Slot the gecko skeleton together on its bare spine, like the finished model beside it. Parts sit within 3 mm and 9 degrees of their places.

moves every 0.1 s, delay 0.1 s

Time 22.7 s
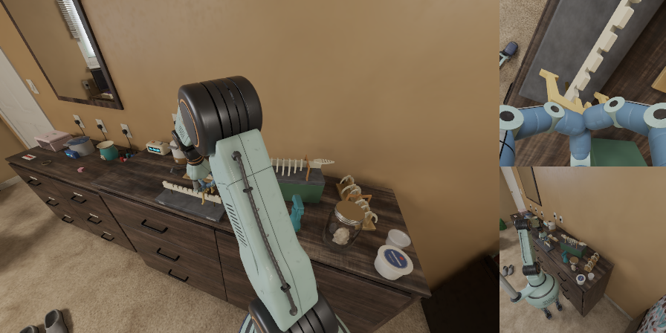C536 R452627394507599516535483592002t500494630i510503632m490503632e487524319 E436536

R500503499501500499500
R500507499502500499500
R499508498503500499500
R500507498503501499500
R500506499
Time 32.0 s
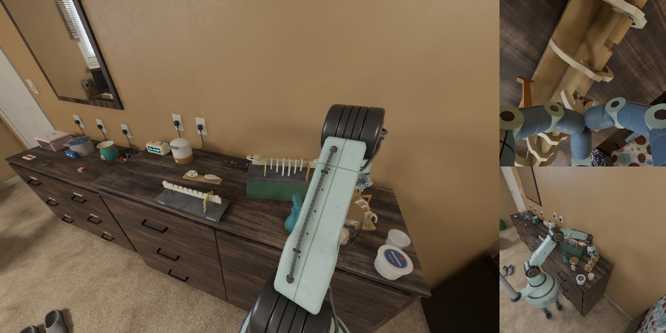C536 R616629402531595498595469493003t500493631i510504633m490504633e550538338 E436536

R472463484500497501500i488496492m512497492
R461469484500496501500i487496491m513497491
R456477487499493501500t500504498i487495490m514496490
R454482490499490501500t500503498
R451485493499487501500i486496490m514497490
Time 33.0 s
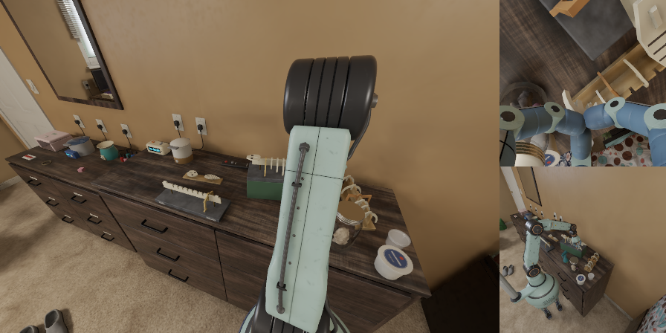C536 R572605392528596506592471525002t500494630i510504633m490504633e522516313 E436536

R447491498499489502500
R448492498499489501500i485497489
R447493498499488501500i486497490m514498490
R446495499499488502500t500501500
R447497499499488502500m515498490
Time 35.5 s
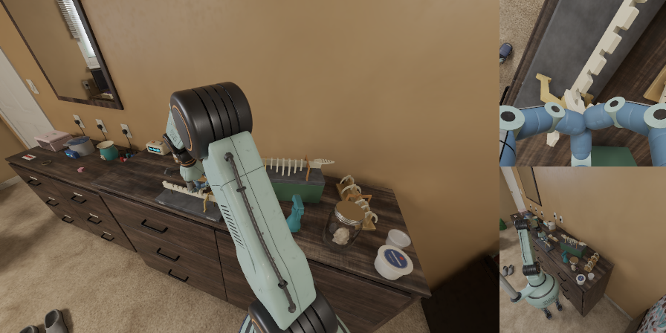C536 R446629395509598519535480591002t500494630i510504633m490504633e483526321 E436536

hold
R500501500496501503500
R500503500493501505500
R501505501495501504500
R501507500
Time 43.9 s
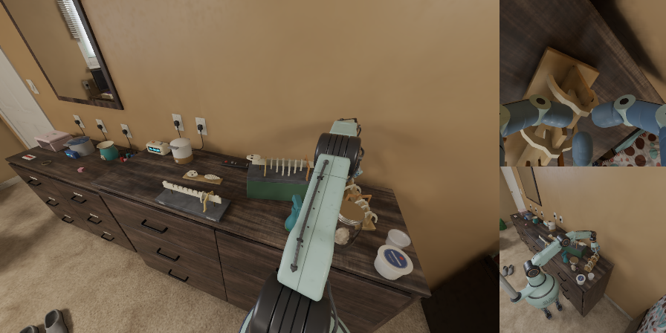C536 R618637426533595498594467493015t500484633i513508633m486508633e555563354 E436536

R500507500t500505500i495497500m505497500
Rt500505500i495497500m505497500
Rt500504500i495497500m501500500
Rt500500499i498499499m502499499
Rt500502497i494497495m506497495
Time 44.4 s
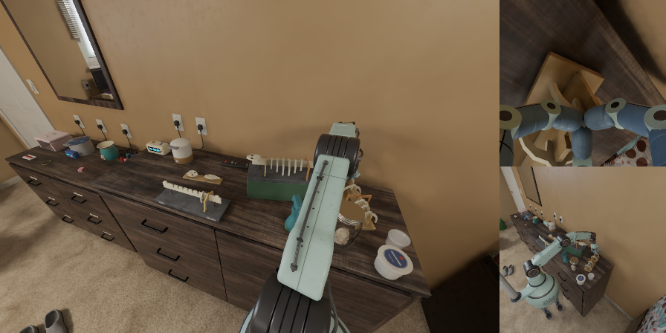C536 R618639427533594498594467493005t500491633i509505634m490506634e555563354 E436536

Rt500505496i491495492m511494492
R500500499t500507495i488494490m513494490
R500492499t500506497
R501482500t500504498
R501474500m512496492
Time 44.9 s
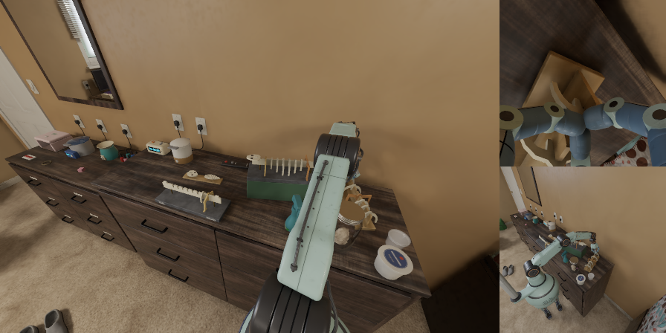C536 R618638426533594498594467493002t500494630i509503633m490503633e555563354 E436536

R499470499
R495462495499499500500m512497492
R491453490499498500500
R486451484500497501500
R481453479500496501500
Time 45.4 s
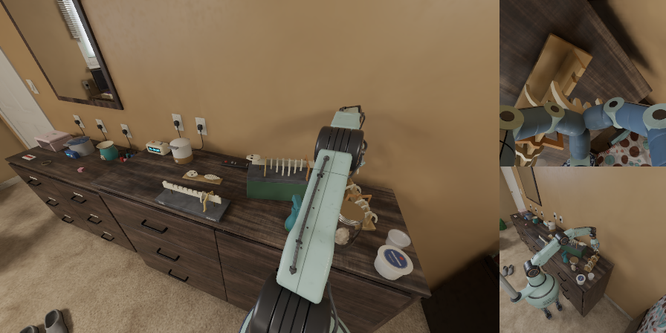C536 R616619424533594498594467494002t500494630i509503633m490503633e552555350 E436536

R477455478499495501500
R474457478499495501500m513497492
R470461478499495500500
R465466478499495500500
R458472479499493501500m513498491
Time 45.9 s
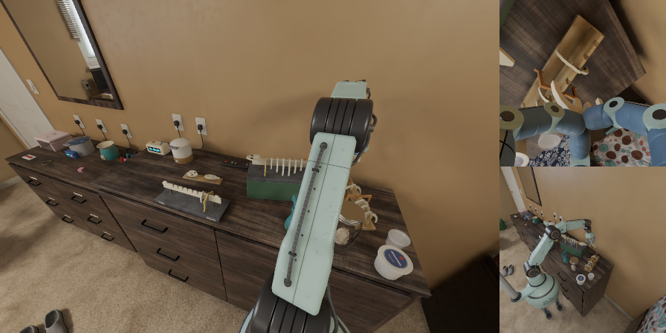C536 R603596412532595501595468503002t500494630i509503633m490503633e541533336 E436536

R454479481499491502500
R451487483499488502500
R449494486499487501500
R447500488499487501500
R447505490499488502500
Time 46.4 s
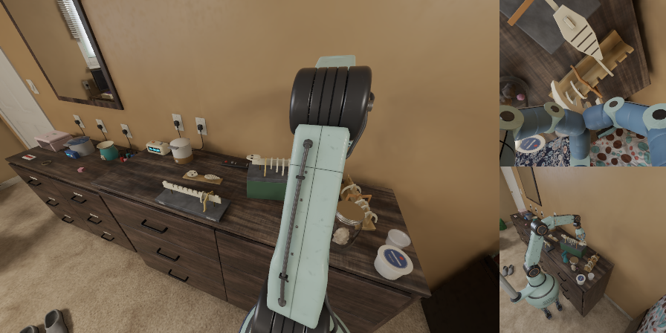C536 R575586402531595507592469523002t500494630i509503633m490503633e523517317 E436536

R447508491498488502500
R447509491499489501500
R447510491499489501500
R448510492499489502500
R448510493499489502500m513499491
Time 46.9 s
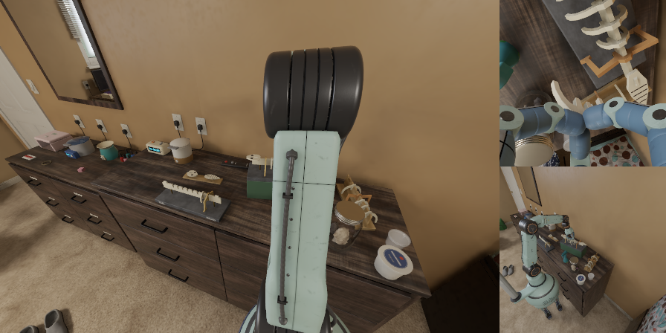C536 R549590397528595511586470542002t500494630i509503633m490503633e514514308 E436536

R448511494499489502500
R448511495499489502500
R448512496499489502500
R447513497499489501500
R447514498499490501500
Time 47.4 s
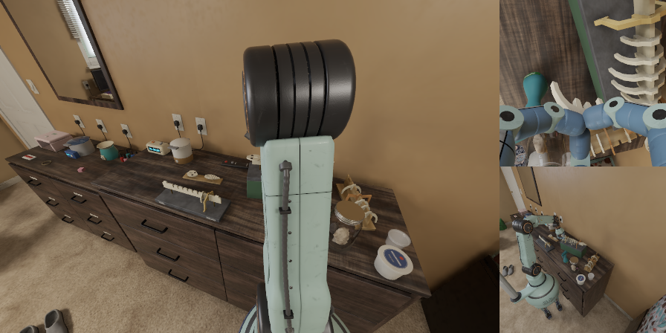C536 R520596395523596515576473559002t500494630i509503633m490503633e508512303 E436536

R448514499500490502500
R449515500500490502500
R448516501499489502500
R448516503499489501500
R449516504499490501500
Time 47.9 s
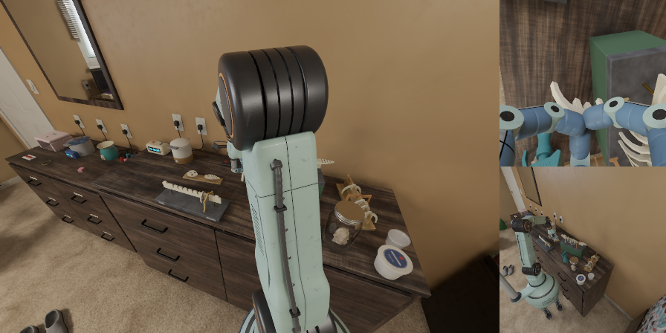C536 R491604394519597518563475573002t500494630i509503633m490503633e502514306 E436536

R448517504499490502500
R448517504500489502500m514499492
R449516503500489502500
R449516503500489501500
R450517504499490501500m514499491
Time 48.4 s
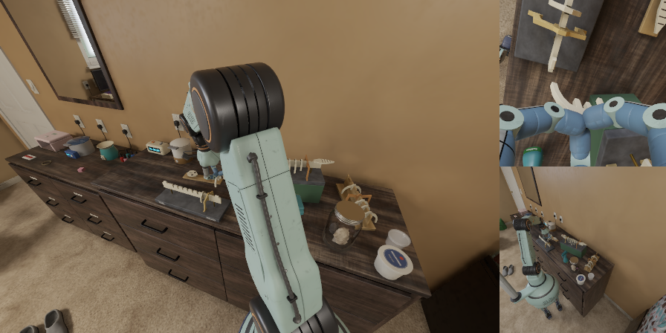C536 R463613396514597520548476584002t500494630i509503633m490503633e492519313 E436536

R455520503499490502500
R463523503500491502500
R476526502500495501500
R486527500500498501500
R495517500m510493491
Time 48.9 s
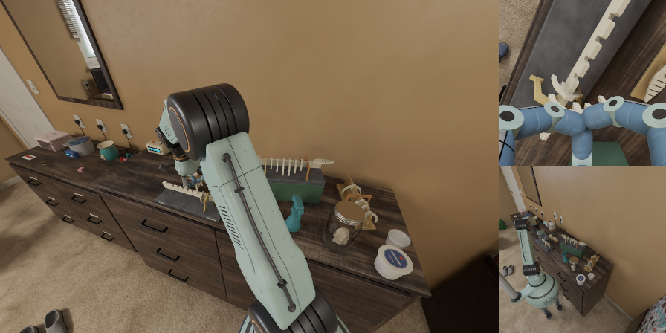C536 R442625398510597520534478591001t500494630i510502633m492506633e481527321 E436536

Ri487497491
hold
R500500500t500504497
hold
hold
R500500500502504501500t500502498i490499493m507495494
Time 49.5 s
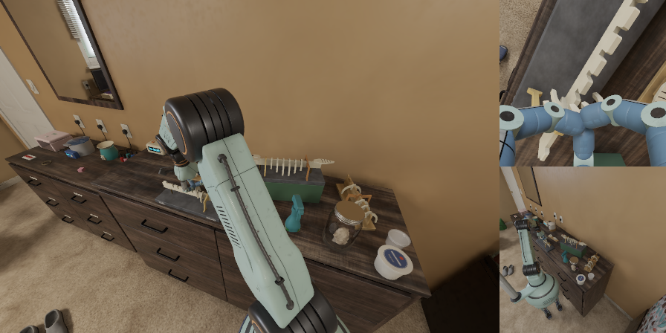C536 R440629398509598520534478591001t500494630i510500632m492505632e479529323 E436536

R500500499504508503500t500498501i495502498m502498498
R500500499505510504500i496503499m502498499
R500499499506510504500
R500500499506510504500
R500500500505510504500m502498498
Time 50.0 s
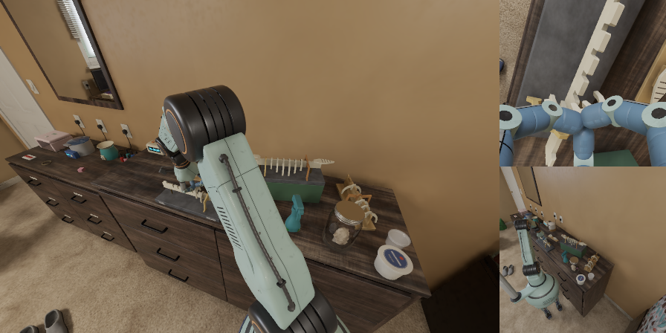C536 R440629398507596526547474584003t500492631i510502633m492506633e480527320 E436536

R500500500505510503500t500502499i492499495m506496495
R499500499505510503500t500505497i488497492m510493492
R499501499505510504500t500504498i490498493m508494493
R500501499505510504500t500499501i495502498m503498498
R500501499505510504500i496503498m502499498
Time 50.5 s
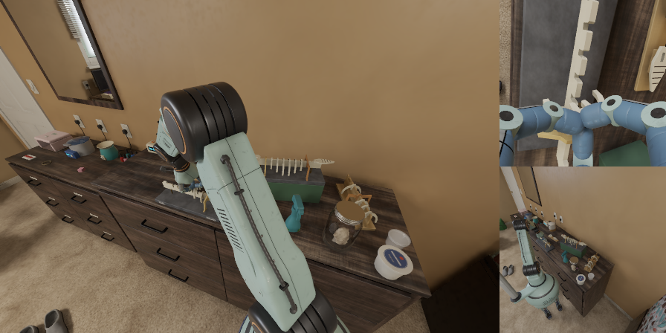C536 R440629398506594534564470571001t500493631i510501632m492505632e481526318 E436536

R500500500505510503500
R500500500503506502500m502498498
hold
Rt500502499i492499496m506496496
Rt500505496i488497492m510493492
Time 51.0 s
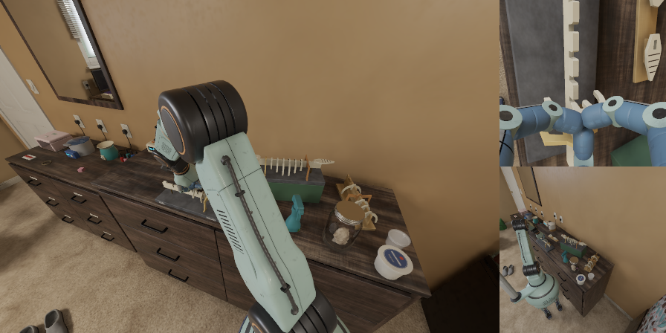C536 R440629398506592539574470560003t500492631i510502632m492506632e481525316 E436536

Rt500505496
Rt500501499i493500496m505497496
Rt500499501i496503499m502499499
hold
R500500500500501498500
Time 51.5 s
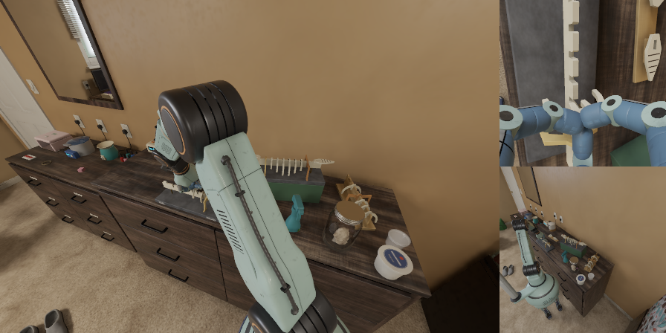C536 R440629398506592539574469560002t500493631i510501632m492505632e481525316 E436536

R500501500500503495500
R499502501500503494500
R499502501499503495500
R500501500
hold
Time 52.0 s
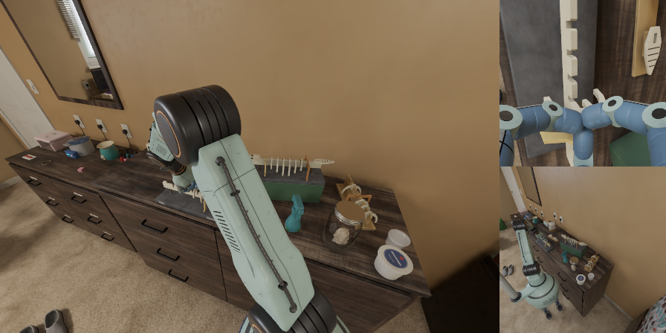C536 R440630398514591538574464557003t500492631i510502633m492506633e478527318 E436536

hold
hold
R499501500499499498500
R499502499498498497500
R499503499
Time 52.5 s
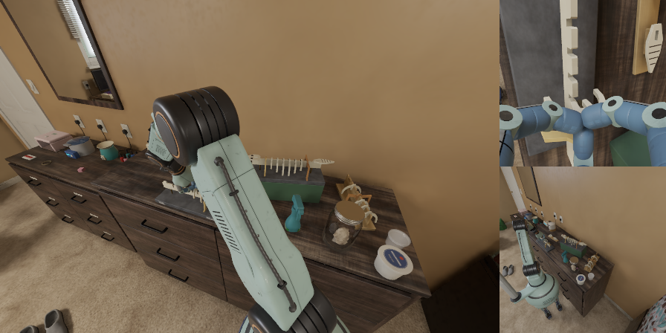C536 R440630398516591537573463558003t500492631i510502633m492506633e477528319 E436536

R499504500499499499500
R500507500
R500509500
R500510500
R500511500t500502498i492499495m506496495
